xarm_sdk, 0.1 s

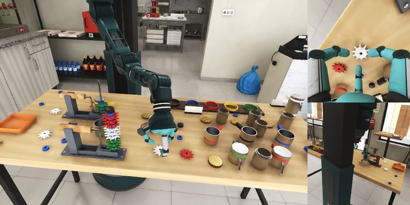R 484 469 32, 0 0 -100, -87 -49 0, 50, tips 0 -33 138, 29 17 138, -29 17 138. Base. Camera 967 594 521, -82 -27 -51, -33 94 3
arm.set_servo_cartesian([483.7, 469.1, 31.7, -179.9, 0.1, -60.7])
arm.set_gripper_position(285)
arm.move_thumb(0.0, -33.2, 137.7)
arm.move_index(28.6, 16.5, 137.6)
arm.move_middle(-28.6, 16.5, 138.0)
base.move(0.0, 0.0, 0.0)

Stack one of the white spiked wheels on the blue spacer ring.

arm.set_servo_cartesian([483.3, 469.2, 21.5, -179.9, 0.1, -60.7])
arm.set_gripper_position(286)
arm.move_thumb(0.0, -33.3, 138.6)
arm.move_index(28.8, 16.7, 137.7)
arm.move_middle(-28.8, 16.7, 138.1)
base.move(-0.3, 0.0, 0.0)
